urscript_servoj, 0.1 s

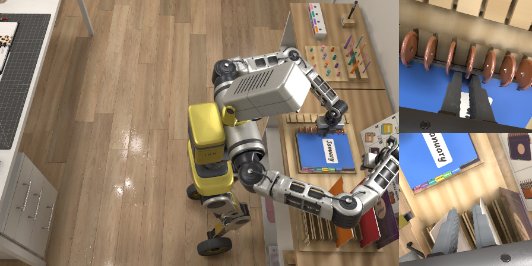R joints 110 42 -111 80 -63 76 -35, 521 -207 1045, 2 25 -97, 93 -37 -8, 20. L joints 85 14 -109 69 -88 70 135, 508 66 850, 0 1 -100, 98 -18 0, 12. Torso joints 438. Base. Camera -236 -669 2310, 11 50 -86, 98 -19 1
servoj([1.9184, 0.7283, -1.9456, 1.3948, -1.0930, 1.3321, -0.6085]) # right
rq_move(209) # right
servoj([1.4791, 0.2443, -1.9016, 1.2089, -1.5341, 1.2148, 2.3593]) # left
rq_move(227) # left
set_torso([0.438])
set_base([0.000, 0.000, 0.0000])

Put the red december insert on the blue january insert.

servoj([1.9114, 0.7774, -1.9320, 1.3506, -1.1440, 1.3748, -0.8651]) # right
servoj([1.4541, 0.2347, -1.9108, 1.1853, -1.5396, 1.1973, 2.3489]) # left
set_torso([0.437])
set_base([0.000, 0.000, -0.0006])
